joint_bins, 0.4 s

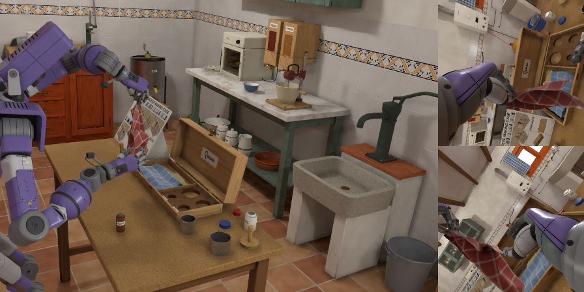R joints 20 42 -17 132 134 24 -13, 492 -139 223, 60 79 14, 78 -61 14, 29, tips 15 24 124, 21 68 125, 4 69 125, -13 69 121. L joints 147 9 -88 89 69 -93 35, 548 -31 386, 29 50 -82, -86 51 0, 0, tips 11 -43 124, 22 -49 125, 8 -52 128, -13 -47 122. Torso joints 412. Base. Camera -56 -1684 877, 48 80 -35, 87 -49 8

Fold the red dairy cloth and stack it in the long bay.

121 98 125 129 102 137 125 78 128 128 128 128 128 128 128 128 128 128 128 128 130 118 124 114 129 113 143 0 128 128 128 128 128 128 128 128 128 128 128 128 128 128 128 128
